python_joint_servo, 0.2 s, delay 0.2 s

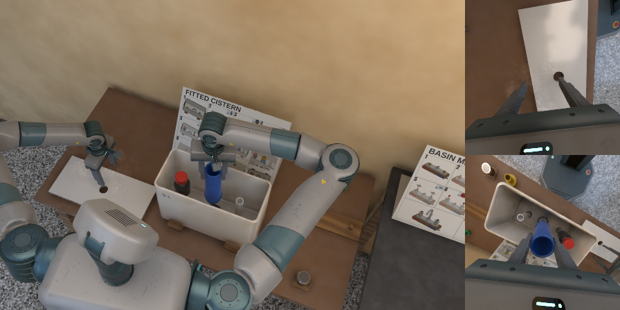R joints 95 33 -90 121 -85 91 -102, 495 -107 331, 0 0 -100, -18 98 0, 53. L joints 79 50 -110 102 -104 64 -42, 558 312 68, 0 0 -100, -99 16 0, 85. Torso joints 755. Base. Camera -211 -263 1643, 52 7 -85, 20 -98 4
right.servo_j([1.664, 0.569, -1.564, 2.111, -1.480, 1.582, -1.783])
right.gripper.move(0.053)
left.servo_j([1.382, 0.864, -1.922, 1.783, -1.821, 1.117, -0.730])
left.gripper.move(0.085)
torso.move(0.755)
base.move(0.000, 0.000, 0.000)

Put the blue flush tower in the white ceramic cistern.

right.servo_j([1.502, 0.567, -1.618, 2.111, -1.668, 1.524, -1.946])
right.gripper.move(0.051)
left.servo_j([1.379, 0.863, -1.922, 1.780, -1.823, 1.115, -0.730])
torso.move(0.757)
